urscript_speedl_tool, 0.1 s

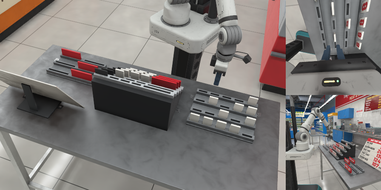R 341 810 925, -1 100 0, -34 -1 -94, 20. Base. Camera 957, 2 70 71, 100 -3 0

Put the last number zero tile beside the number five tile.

speedl(in_tool([0.221, -0.068, 0.069, 0.00, 0.00, 0.00]), a=5)
rq_move(208)
set_base([0.000, 0.000, 0.00])
